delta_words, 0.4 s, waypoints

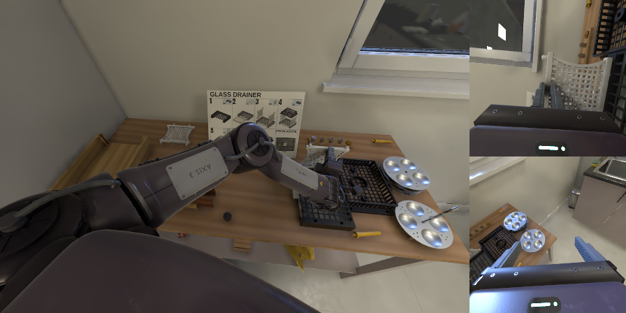R 604 310 24, 61 64 47, 62 -1 -79, 110. L 358 502 436, 36 -3 93, 1 100 3, 11. Base. Head 27 50. Camera 666, 0 77 64, 100 0 0

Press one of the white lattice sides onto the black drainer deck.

R right 1 away 1 tipaway 0 L up 6 tipnear 2 close 11 B500500500
